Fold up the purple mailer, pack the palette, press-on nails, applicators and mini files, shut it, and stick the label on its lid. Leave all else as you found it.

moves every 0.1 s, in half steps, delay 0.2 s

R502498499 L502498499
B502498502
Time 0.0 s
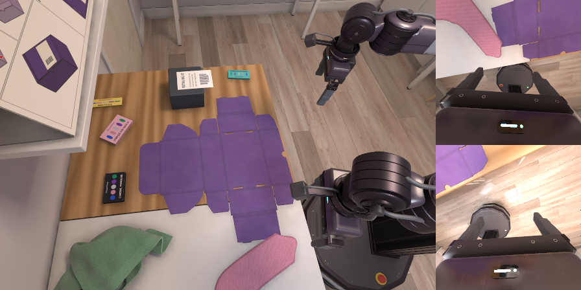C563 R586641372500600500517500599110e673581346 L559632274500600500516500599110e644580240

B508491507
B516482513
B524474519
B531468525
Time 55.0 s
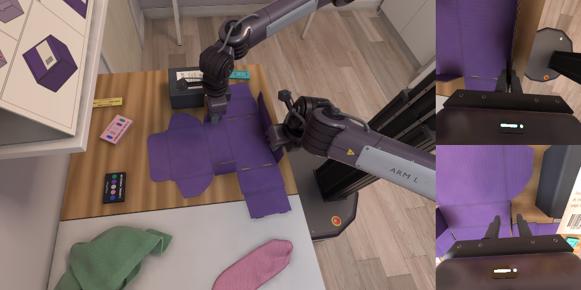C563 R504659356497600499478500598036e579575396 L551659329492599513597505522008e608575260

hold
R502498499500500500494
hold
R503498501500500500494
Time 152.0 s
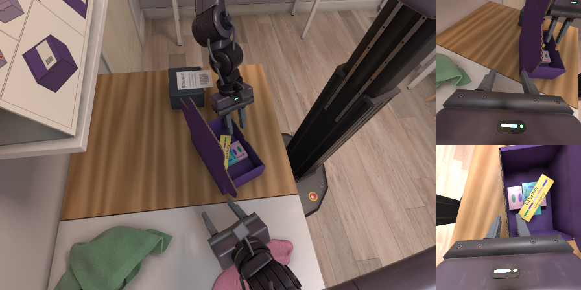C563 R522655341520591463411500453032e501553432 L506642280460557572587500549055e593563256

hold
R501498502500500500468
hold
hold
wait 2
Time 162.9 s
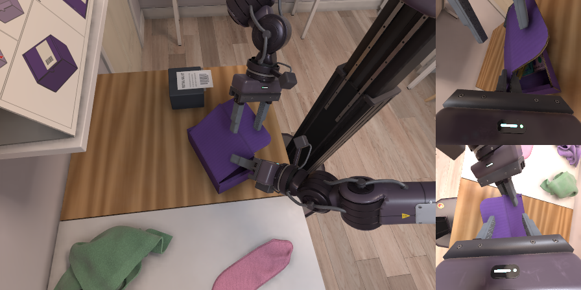C563 R524628324485586450412465467059e497551427 L517641311427543552561576523006e631568267

R478546494 L501502502496500505500
R474536489 L504504503495500507500
R473530487 L506504503493500508500
R476524490 L510508506491500512500
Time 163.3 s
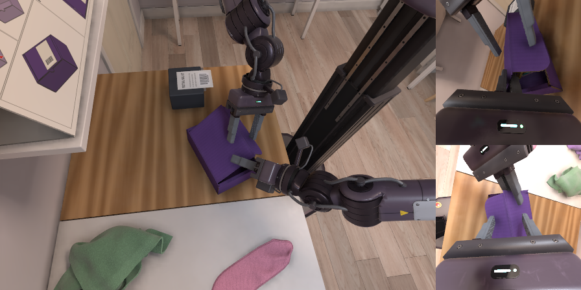C563 R522638323486586451412466466060e498554425 L517642311424540551556580520006e631569268

R483518493 L511512508489500517500
R493512499 L511514508487502518500
R501508502 L512514509489502517500
R505506504 L511516508489502517500
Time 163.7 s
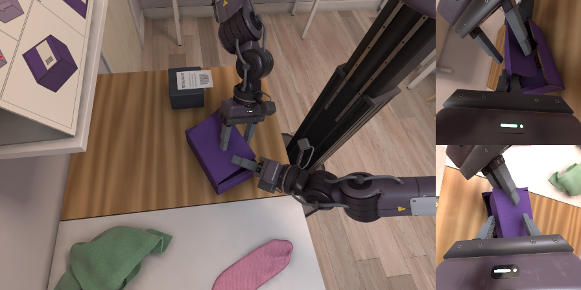C563 R518644321486586451412466466061e499555423 L518644311419535547547587515006e632570270

R508506507 L511516508490502515500
R505502504e498498496 L510512506492502511500
R501500502
L506506503
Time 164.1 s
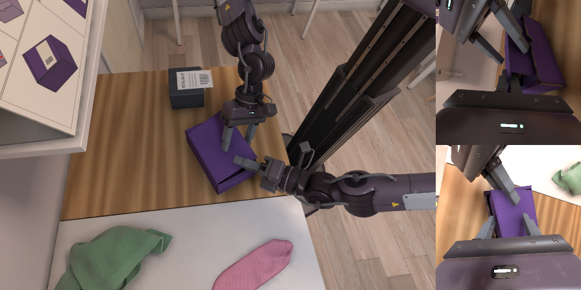C563 R520646322486586451412466466061e500556423 L519646312415527545534594508006e632571273

hold
hold
R508496507 L506502503
R518494513 L506498503499502498510
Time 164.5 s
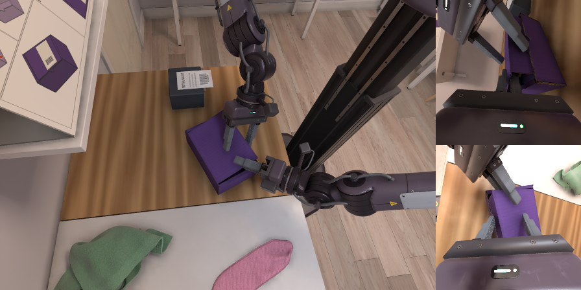C563 R520647322486586451412466466061e499556422 L519647312414525545531595507006e632572273

R517496511
hold
hold
hold
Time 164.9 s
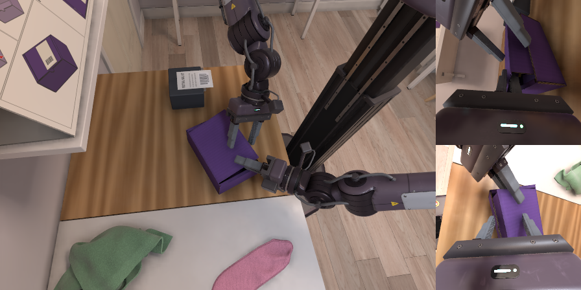C563 R523646324485586451413465466060e500556424 L520646313415526545532595506006e632571273

hold
L506496499
L533484485
L564472468
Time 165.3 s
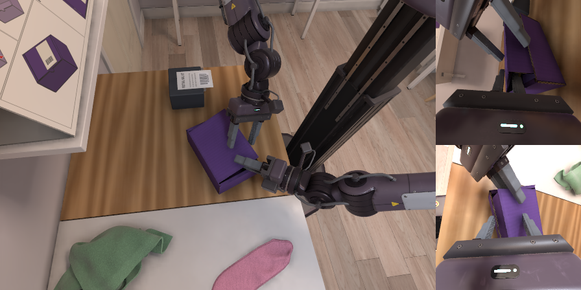C563 R523646324485586451413465466060e500556424 L520646313415526546532594506016e632571273

L585468456
R505502502502500499500 L586470458
R505506502508494489500 L552482474
R506510503513490477500 L516494491
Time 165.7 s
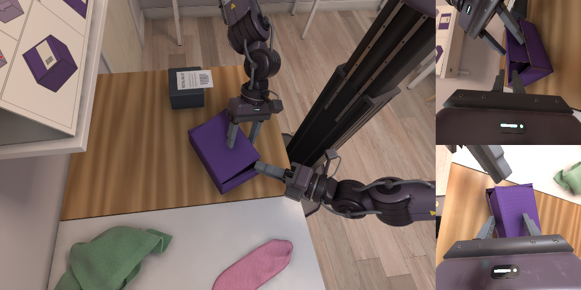C563 R523646324485586451413465466060e500556424 L534641305415527545533594506016e641563268

R506516506514488472500
R503518505516486471500
R502518504515488474500
R504516503514490479500
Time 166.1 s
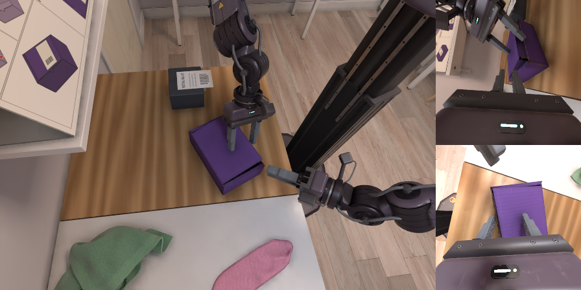C563 R524649324503591459411483457060e499556422 L538640303415526545532594506016e645559265

R504510503509494486500
R503504501503496494500
R503506501503498496500
hold
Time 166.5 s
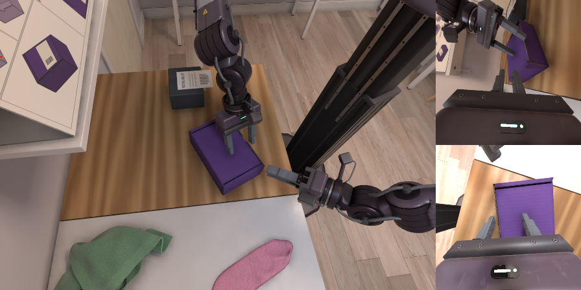C563 R524651325517593467413499451060e498556416 L538640303415526545532594506016e645559265

R503506501
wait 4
R503502501
R503480501e491490500
R501456502500500500460e485480506
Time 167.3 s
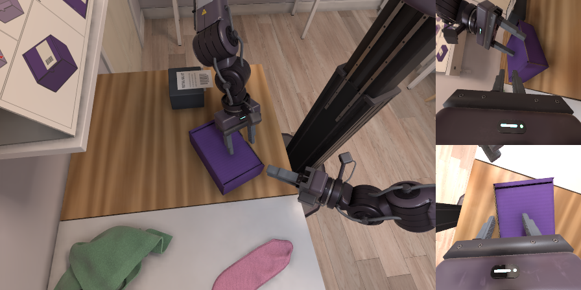C563 R524651325518593467413499450060e498556415 L538640303415526545532594506016e645559265

R495442503498500501460
R488444511498500501466
R478462539493502513500
R473482567486504525500
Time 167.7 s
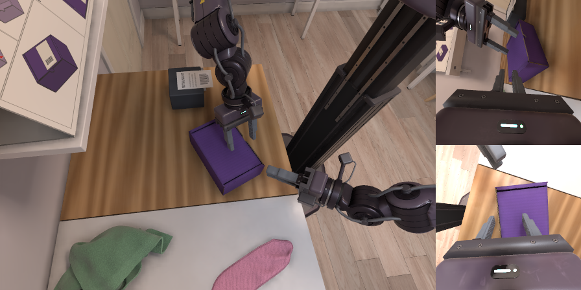C563 R524643325518593467413499450056e495553417 L538640302415526545532594506016e645559265

R474492582482506530500
R476492581480506531500 L498496505499498498484
R477494580483506532500 L487490505504492486500
R477496580483506532500e538460584 L475484504509486475500e510496506
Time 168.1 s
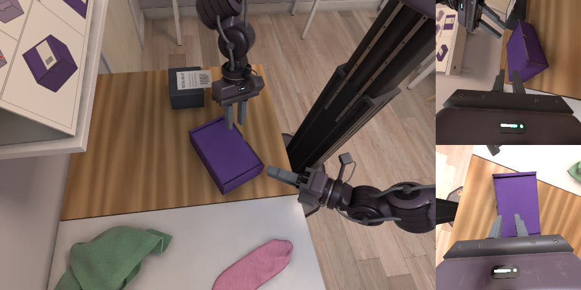C563 R518638336503591459413482454026e497547435 L538640303415526546532594506016e645559265

R477496580483506532500 L471480504511484467500e508496502
R477496580481506533500 L467478506511484467500e502500499
R480498581481506533500 L467478506510486467500e495504498
R481498583482506535500 L469478505510486467500e488508499
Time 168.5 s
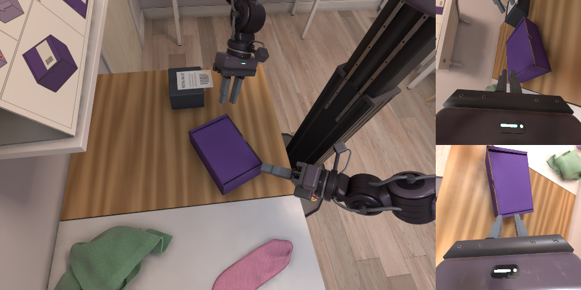C563 R513637355480583449419457461026e506538454 L534637304417538540547587515000e647558266

R483498582482506535500 L469478505511484467500e483512498
R483500582483508532500 L469480505512484468500
R483500582483508532500 L469480505511484469500
R483498582482506535500 L469478505510484467500
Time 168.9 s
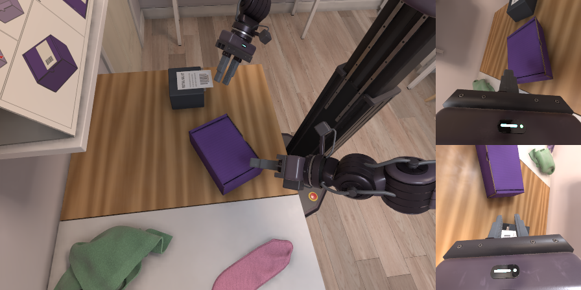C563 R509636373459568440431434472026e513536462 L526632305424555534565571528000e645559265

R485500581482506535500 L469478505511486467500
R492504573483506532500 L467480506511486467500
R509512538483506532500e552572483 L467480506511484467500
R524520503482506530500e574584478 L471480504511484467500
